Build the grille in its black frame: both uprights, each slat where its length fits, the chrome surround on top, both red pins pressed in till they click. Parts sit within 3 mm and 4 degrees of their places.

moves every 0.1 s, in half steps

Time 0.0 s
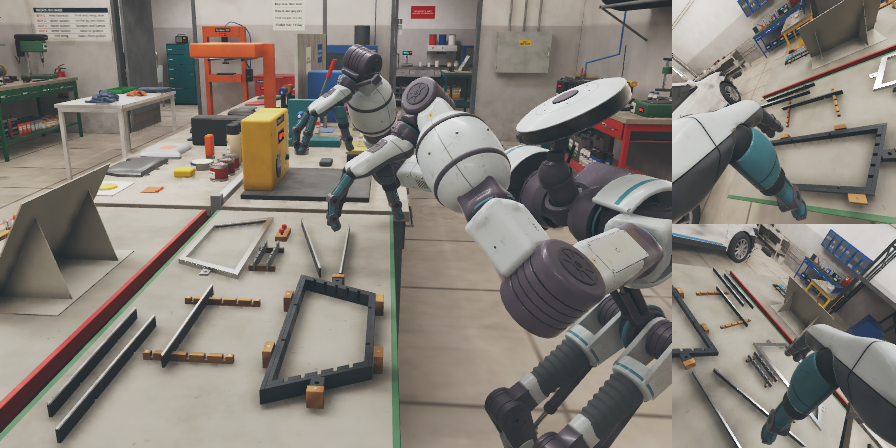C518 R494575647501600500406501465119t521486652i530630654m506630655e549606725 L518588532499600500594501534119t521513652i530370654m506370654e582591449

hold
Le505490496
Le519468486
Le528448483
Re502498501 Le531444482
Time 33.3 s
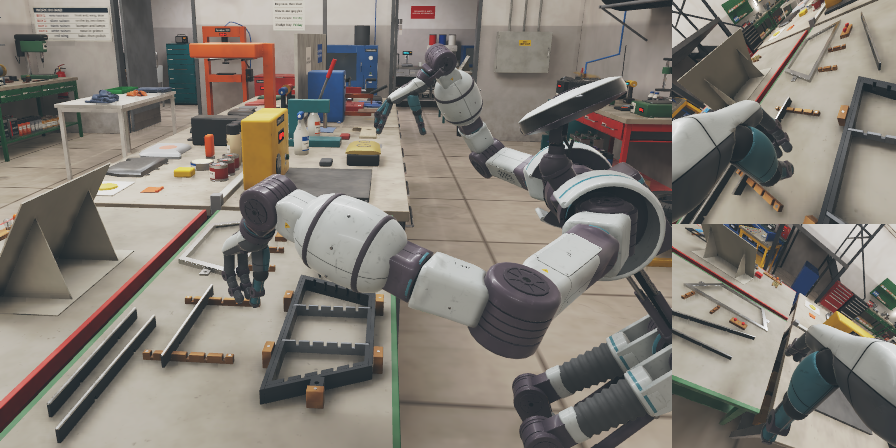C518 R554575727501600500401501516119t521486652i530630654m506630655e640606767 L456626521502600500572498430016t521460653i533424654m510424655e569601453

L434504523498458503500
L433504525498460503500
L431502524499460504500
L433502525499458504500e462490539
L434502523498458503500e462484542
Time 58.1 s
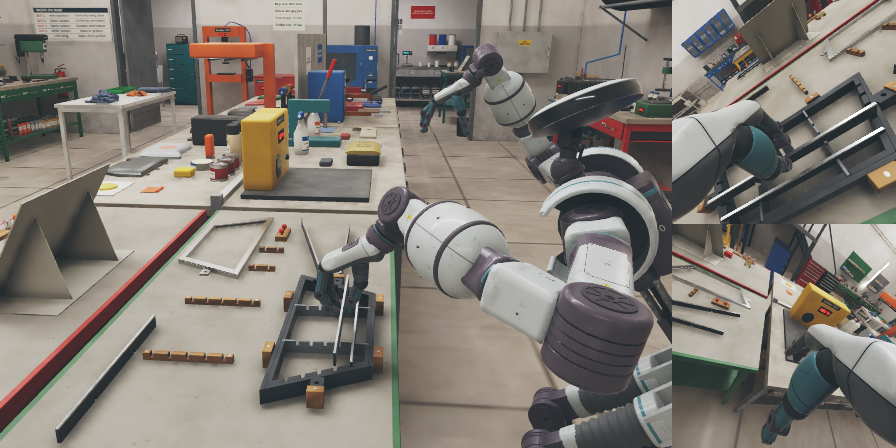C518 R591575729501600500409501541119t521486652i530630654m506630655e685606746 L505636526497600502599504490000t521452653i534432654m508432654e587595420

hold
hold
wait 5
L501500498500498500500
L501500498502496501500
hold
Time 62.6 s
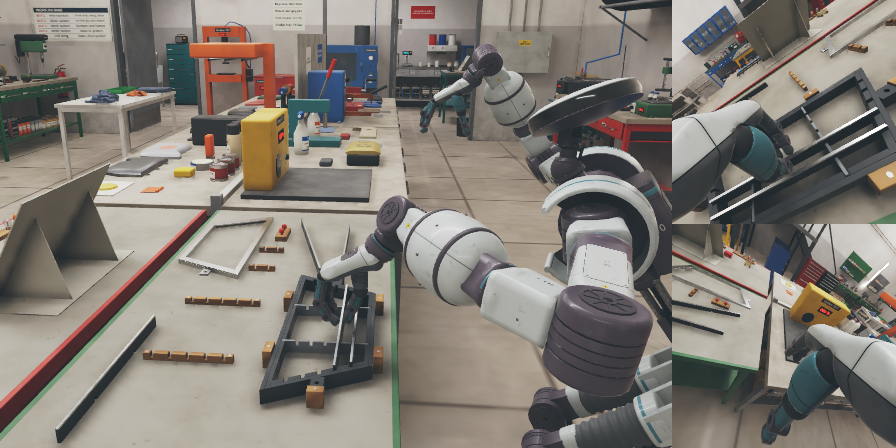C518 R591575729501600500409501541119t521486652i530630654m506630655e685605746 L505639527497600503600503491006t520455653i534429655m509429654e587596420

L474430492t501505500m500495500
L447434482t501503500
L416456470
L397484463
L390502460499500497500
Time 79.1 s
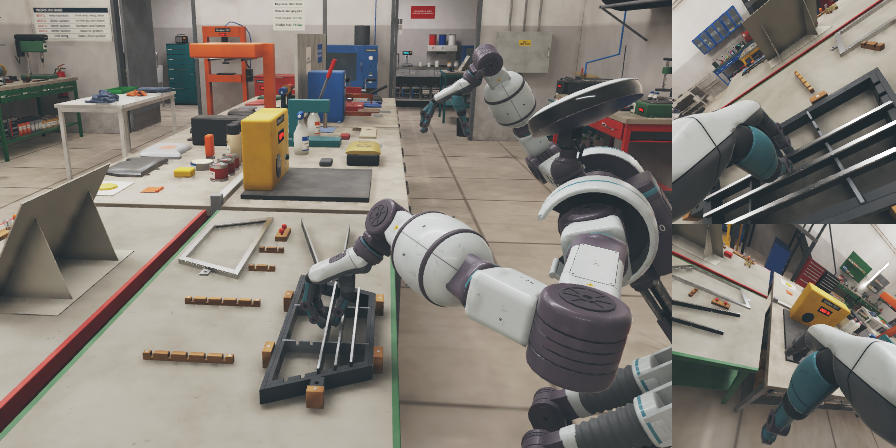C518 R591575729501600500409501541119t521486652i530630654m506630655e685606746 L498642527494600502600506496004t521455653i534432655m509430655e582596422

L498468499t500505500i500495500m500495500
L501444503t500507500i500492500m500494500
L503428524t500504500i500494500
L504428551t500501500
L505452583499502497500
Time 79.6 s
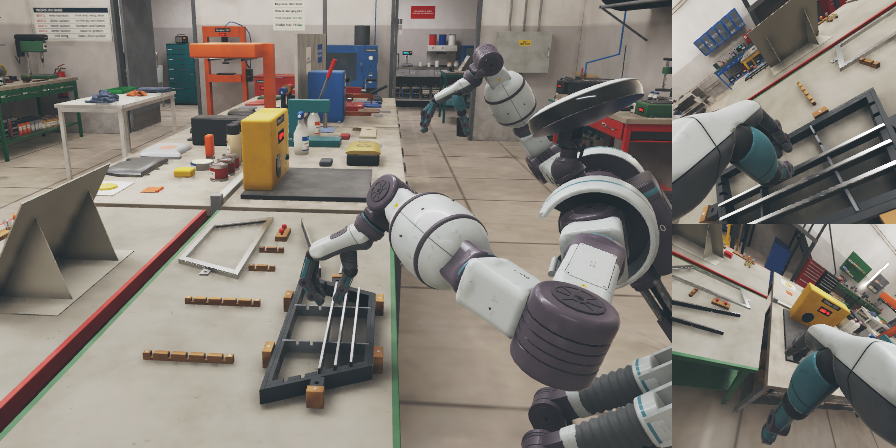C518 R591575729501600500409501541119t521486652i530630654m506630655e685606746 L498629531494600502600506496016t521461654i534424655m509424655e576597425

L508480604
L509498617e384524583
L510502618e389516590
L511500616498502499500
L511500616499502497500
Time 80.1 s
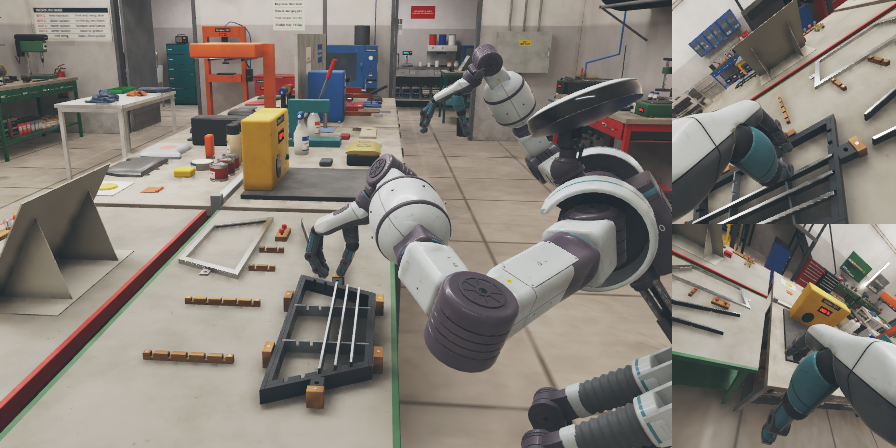C518 R591575729501600500409501541119t521486652i530630654m506630655e685606746 L501626559495600502600505495016t521460654i534424655m509424655e549602445

L511500616
L510500615e415510612
L510500615498500499500e422504616
L511500616e430502619
L511502616499502497500e440488614
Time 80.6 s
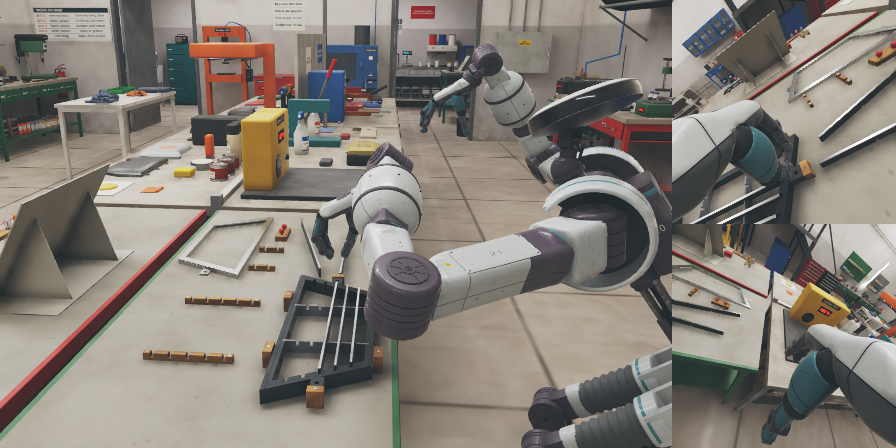C518 R591575729501600500409501541119t521486652i530630654m506630655e685605746 L503626588497600501600503495016t521460654i534424655m509424655e527604474

L511500616e450466606
L511498613e459450605
L511498613e465450602
L511498613501502498500e473444605
L511500616e477458610
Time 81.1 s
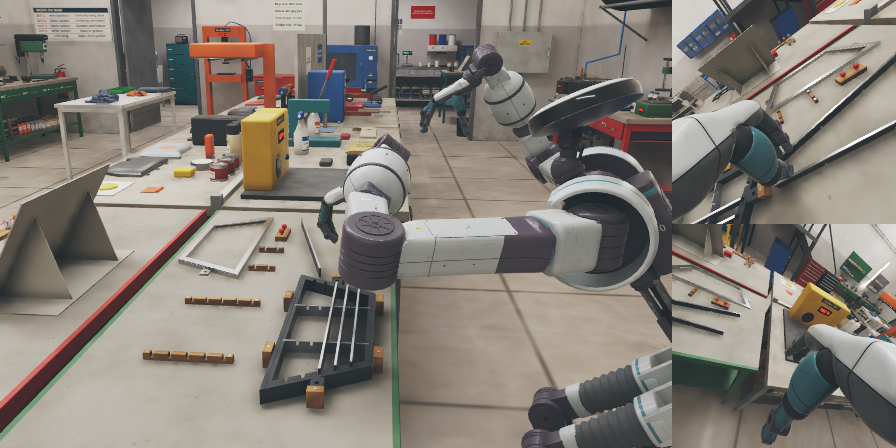C518 R591575729501600500409501541119t521486652i530630654m506630655e685605746 L506626617499600500600501493016t521460654i534424655m509424655e517593502

L510498615e481472610
L511504613e489462603
L511514606503500499500e495468598
L510530593e497492587
L507546562501502498500e497518558
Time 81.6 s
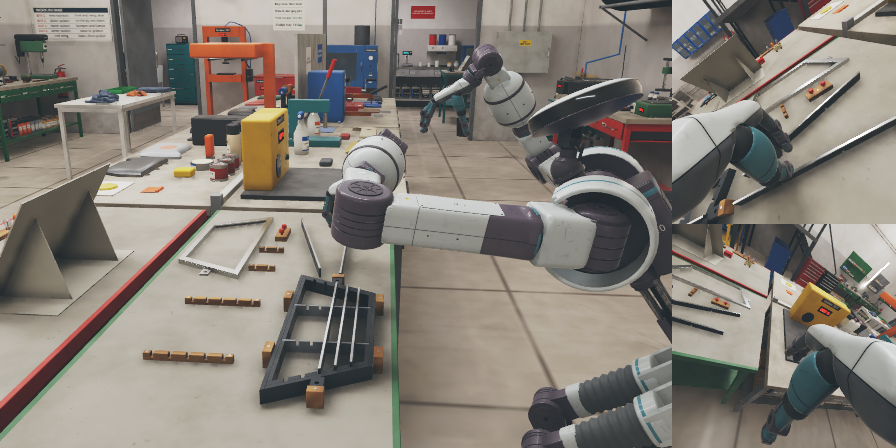C518 R591575730501600500409501541119t521486652i530630654m506630655e685605746 L509628644500600501600500493016t521460654i534424655m509424655e514586528

L502552530e498524525
L498540506
L498520499
hold
hold
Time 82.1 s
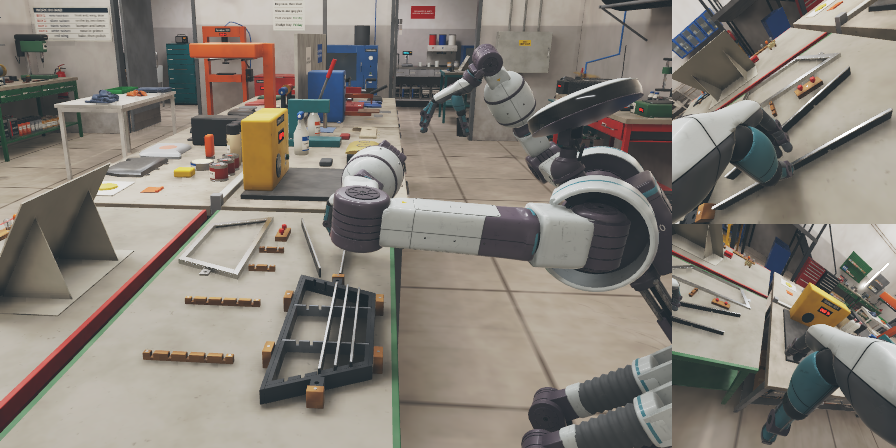C518 R591575729501600500409501541119t521486652i530630654m506630655e685605746 L509636648500600501600500492016t521460654i534424655m509424655e514590532

hold
hold
hold
hold
L501516496499500502500
L502530494
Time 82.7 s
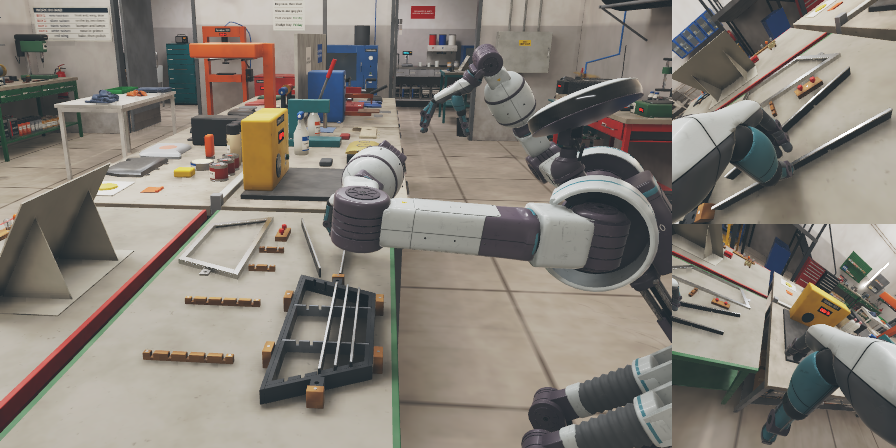C518 R591575729501600500409501541119t521486652i530630654m506630655e685605746 L509637648500600501600500492016t521460654i534424655m509424655e514590532

L501540496
L499534497
L500524500
L500512500
hold
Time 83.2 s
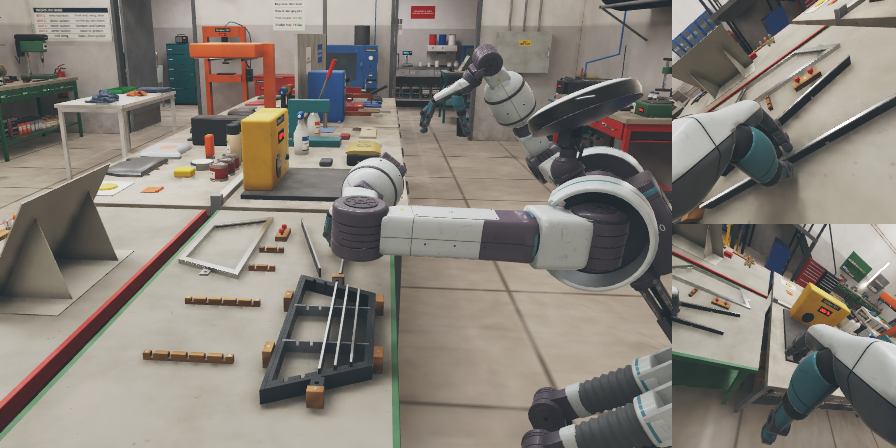C518 R591575729501600500409501541119t521486652i530630654m506630655e685605746 L509644647500600501600500492016t521460654i534424655m509424655e514595531

hold
hold
L502500501t500495500i500505500m500504500
Lt500494500i500507500m500505500
Lt500494500i500507500m500506500
Lt500494500i500508499m500506500
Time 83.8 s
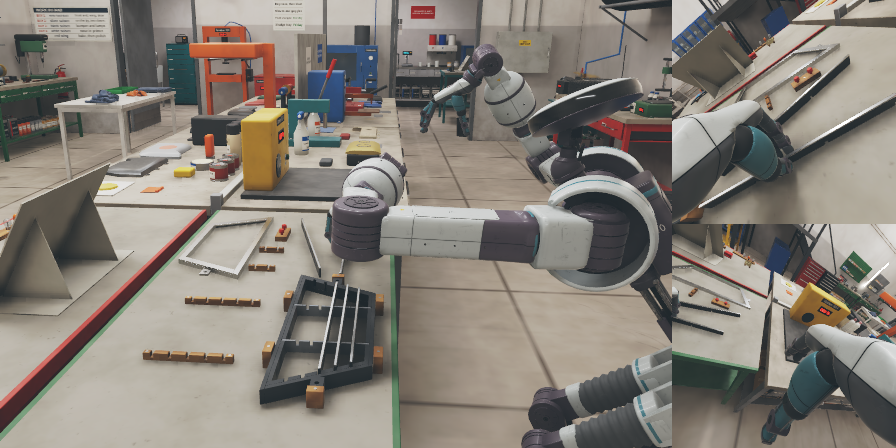C518 R591575729501600500409501541119t521486652i530630654m506630655e685605746 L509644647500600501600500492004t521454654i534431655m509430655e514595531

Lt500495500m500506500
Lt500498499i500503499m500501499
L499498502t501493497i499504498m499502498
L499494502t501487495i498506497m499504497
L500476500t502484495i498507497m499507497e501478498
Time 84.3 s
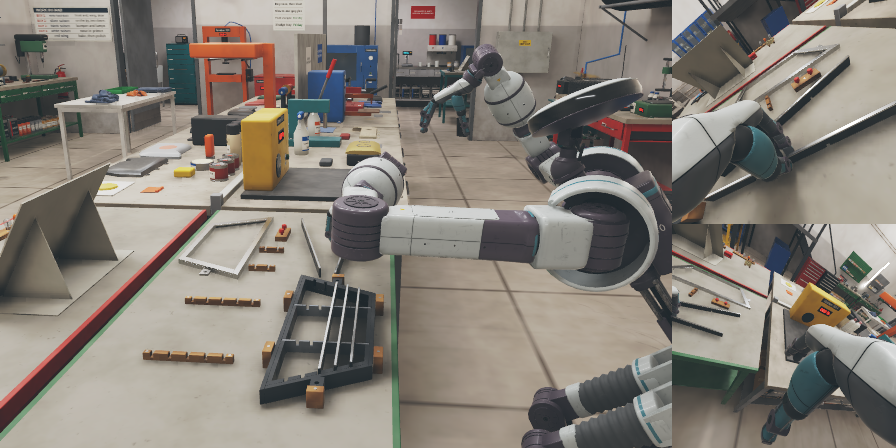C518 R591575730501600500409501541119t521486652i530630654m506630655e685605746 L509644647500600500600500492000t521453653i534433655m509431654e514594531

L501456498
L499426490
L497412476i498508498
L490422443t502486495e505460443
L487450412500500500500
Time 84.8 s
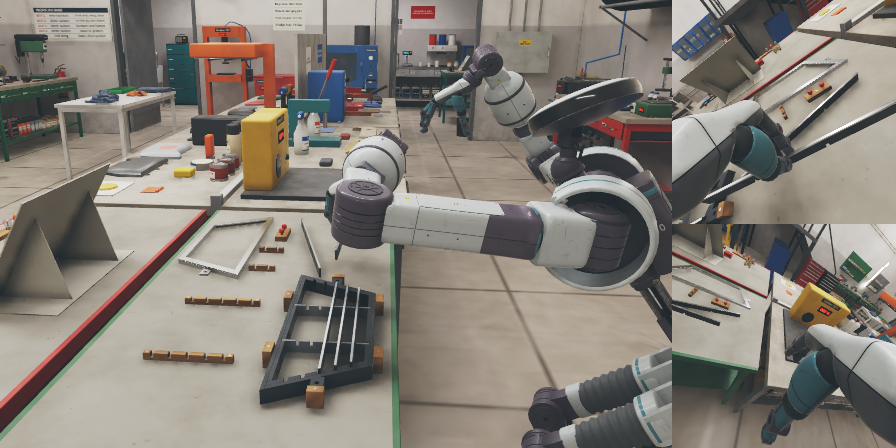C518 R591575730501600500409501541119t521486652i530630654m506630655e685605746 L508627640499600501600501492000t521452653i533433655m509431655e514586526

L484478388
L483490382e516506383
L481500381e523504376
L483500382
L483500382
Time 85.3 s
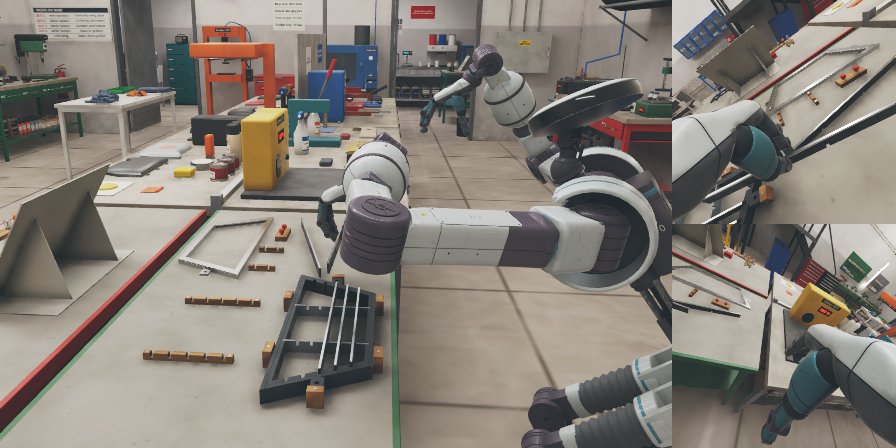C518 R591575730500600500409500541119t521486652i530630654m506630655e685606746 L504625611499600501600501492000t521453653i533433655m509431655e519586496

L484500381e544510378
L483500382
L483500382
L483502382
L483500382e570510388
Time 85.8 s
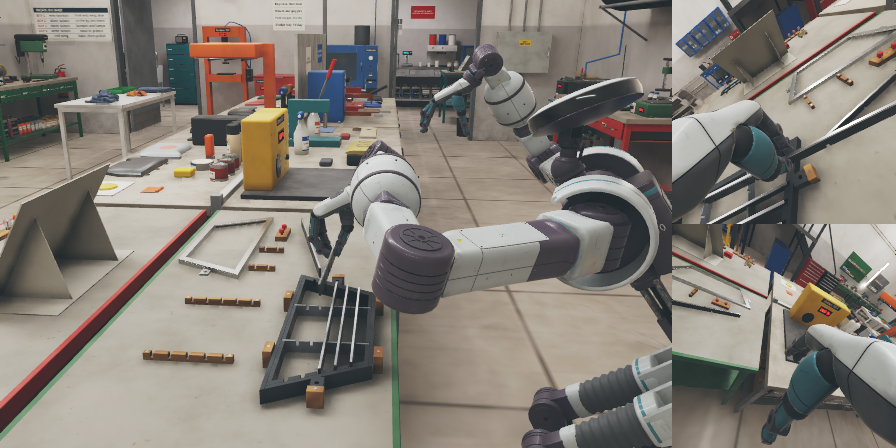C518 R591575729500600500409500541119t521486652i530630654m506630655e686605746 L499625581499600501600501492000t521453653i533433655m509431655e532590466

L483500382
L484498383
L484498383
L484500381
L484500381
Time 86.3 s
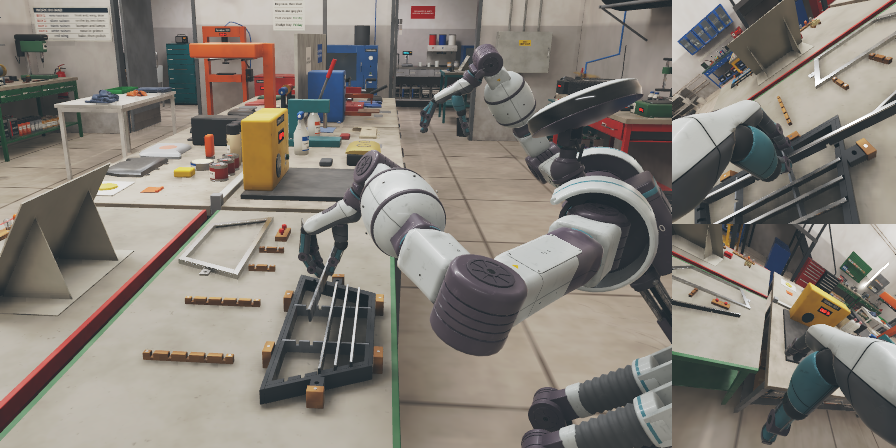C518 R591575729500600500409501541119t521486652i530630654m506630655e685606746 L495625551499600501600501492000t521453653i533433655m509431655e553594441

L483500382
L484506388
L485512396
L490526428
L494534462499500502500
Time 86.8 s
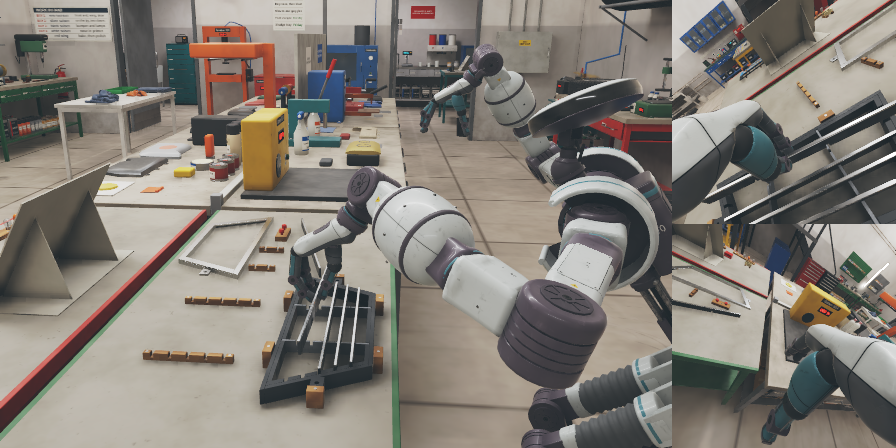C518 R591575729501600500409500541119t521486652i530630654m506630655e685606746 L492628527500600501600500492000t521453653i533433655m509431655e574597426

L498530489
L498516499
L501504503
hold
hold
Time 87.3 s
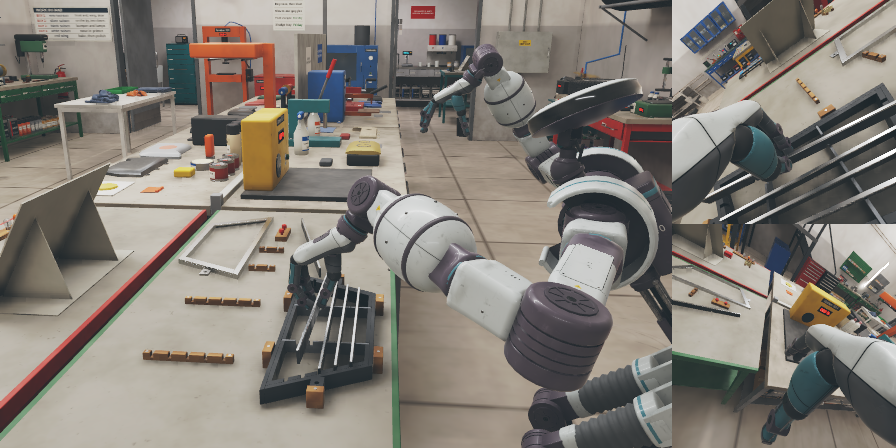C518 R591575729501600500409501541119t521486652i530630654m506630655e685606746 L492632527499600500600501492000t521453653i533433655m509431655e576597425

L500500500
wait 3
L499508502502496504500
L499518504503492509500
L501522503503494509500
L502520501503496507500
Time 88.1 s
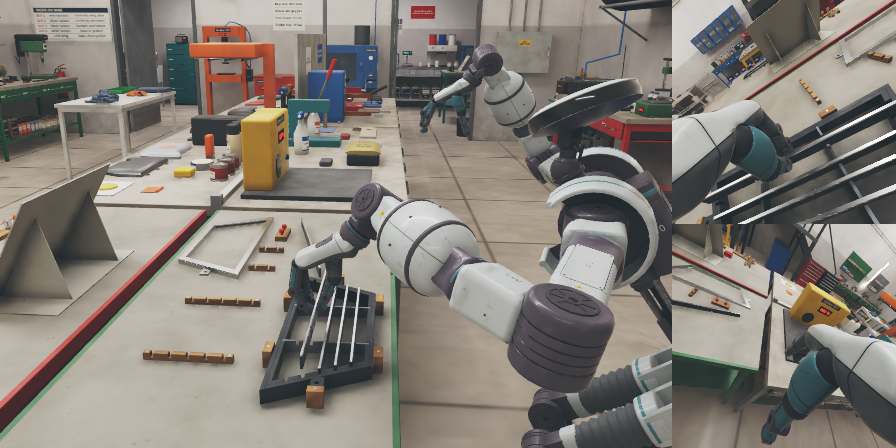C518 R591575729501600500409501541119t521486652i530630654m506630655e685606746 L491634527495600502600506496000t521453653i533433655m509431655e577598424

L500514500
L500508500
hold
L500500500
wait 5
L500502500
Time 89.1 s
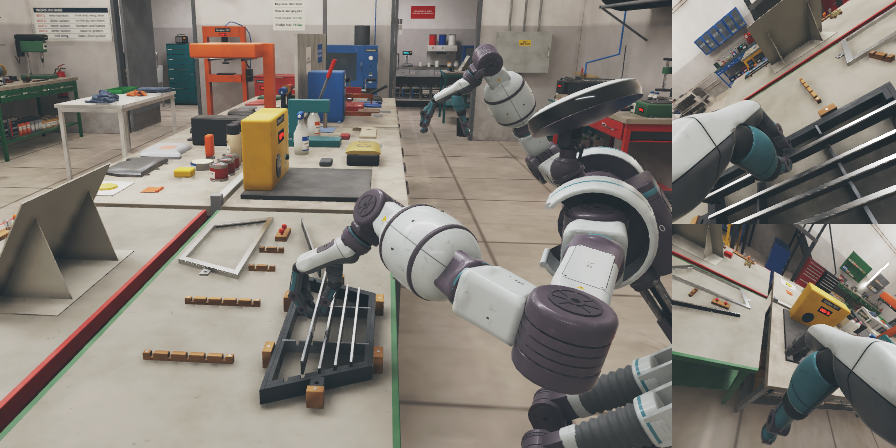C518 R591575729501600500409501541119t521486652i530630654m506630655e685606746 L491636527493600503600507497000t521453653i533433655m509431655e578598424

L500506500
L500510500
L500512500
L502512501
L502510501
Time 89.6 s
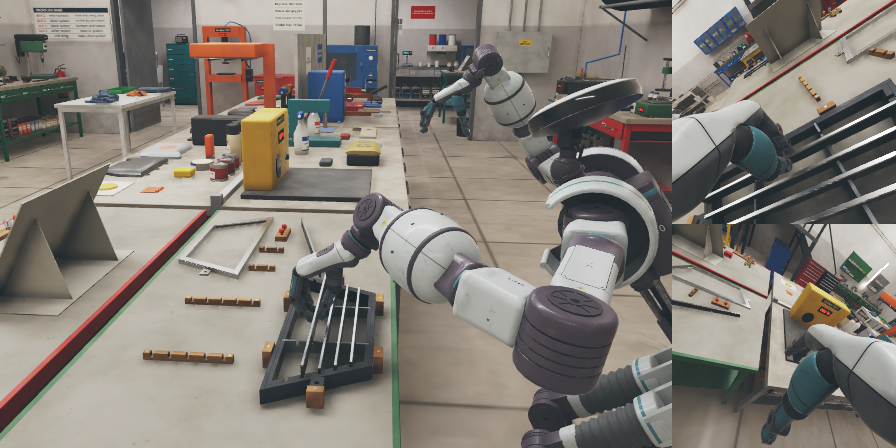C518 R591575729501600500409501541119t521486652i530630654m506630655e685606746 L491639527493600503600507497000t521453653i533433655m509431655e578598424

L500510500
L500510500
L500512500
L500512500
L500510500
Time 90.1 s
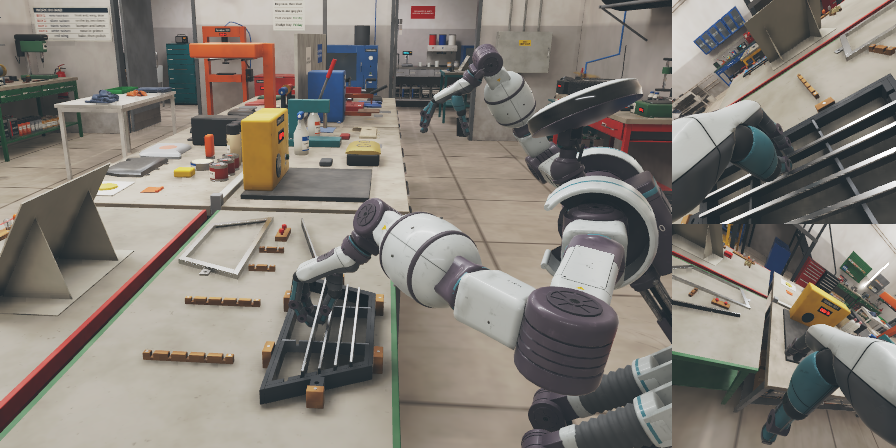C518 R591575729501600500409501541119t521486652i530630654m506630655e685606746 L491642527493600503600507497000t521453653i533433655m509431655e579598424

hold
Lt502487496i499508497
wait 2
Lt501493498i499504498m500503498
L497502501t500499500i499500500m500499500
Lt500501500i499499500
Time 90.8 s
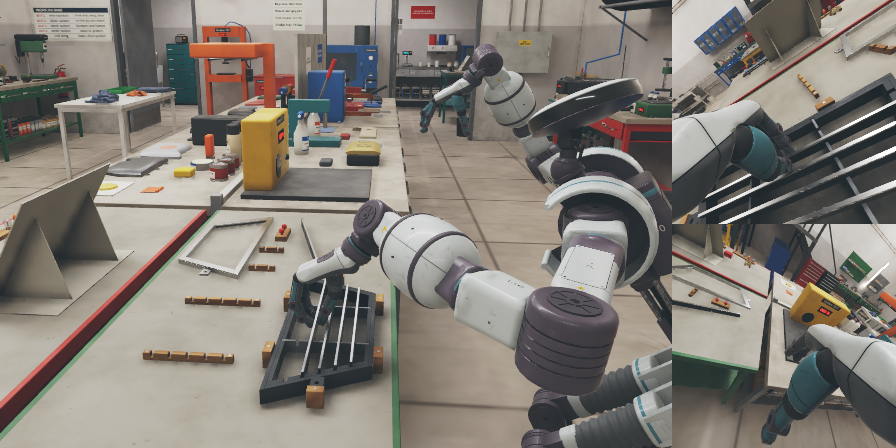C518 R591575729501600500409501541119t521486652i530630654m506630655e685606746 L491642527493600503600507497001t521453653i534433655m509431654e579598424

L497502501m500499500
L497498501t500501500i500499500m500499500
L498490499i500498500
L498468499t500504500i500495500m500495500
L499446504t501507499i500492499m500494500
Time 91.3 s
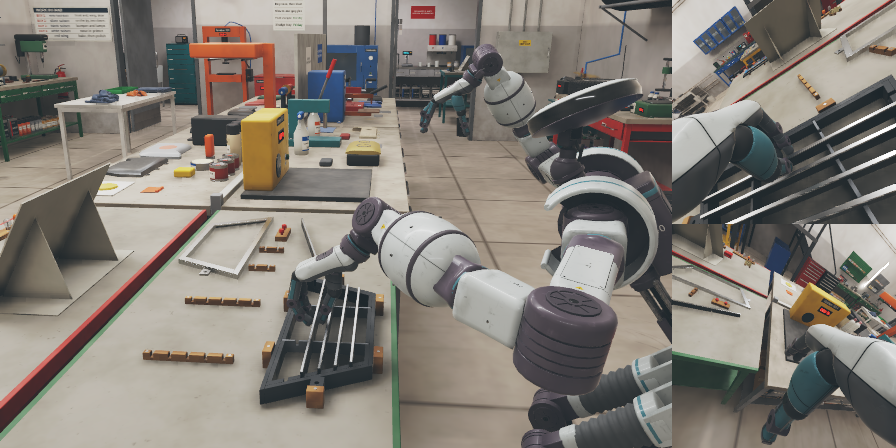C518 R591575729501600500409501541119t521486652i530630654m506630655e685606746 L491640527493600503600507497006t521456654i533430655m509429654e578598424

L498428525500498500500t501505500i500494500m500496500
L497428548t500502500i500497500
Re500498500 L494452580499496497500t500499500e416484554
L493482604499496497500t500499500e399478567
L491496617498496499500e393480585
